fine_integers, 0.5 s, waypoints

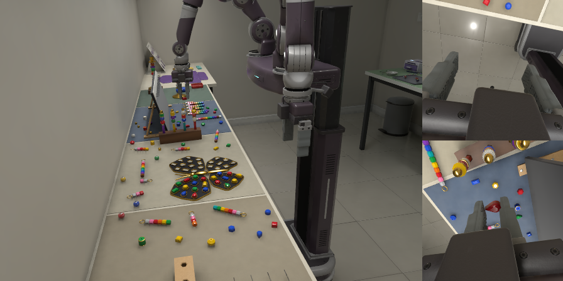R 419 -246 200, 0 -1 -100, 99 -16 1, 23. L 162 492 240, 0 0 -100, 0 -100 0, 94. Base. Camera 470 1239 599, -10 -91 -40, -99 14 -6
41893,-24630,20007,23822,20342,-39,2269,16246,49183,24031,31399,-6,-12,9400,0,0,0

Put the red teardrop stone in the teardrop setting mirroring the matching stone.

42269,-11126,18869,28810,12535,-124,1972,16285,49197,24022,31428,-1,-15,9400,-37,22,0
